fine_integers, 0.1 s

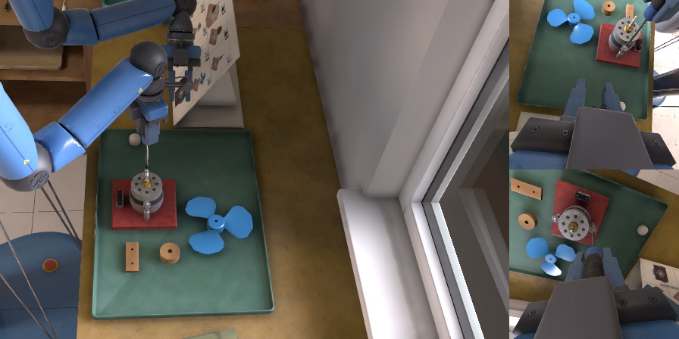R 371 49 217, 0 0 -100, -47 88 0, 28. L 450 196 188, 0 -67 -74, -100 0 0, 28. Base. Camera 353 -1001 1399, 16 62 -77, 99 -10 13
37137,4859,21715,7688,-30457,-40,2847,45050,19609,18820,17905,-17985,6844,2775,0,0,0

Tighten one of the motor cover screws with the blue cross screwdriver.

37137,4765,21051,7675,-30470,-37,0,45048,19619,18818,17904,-17985,6845,2775,-10,16,2
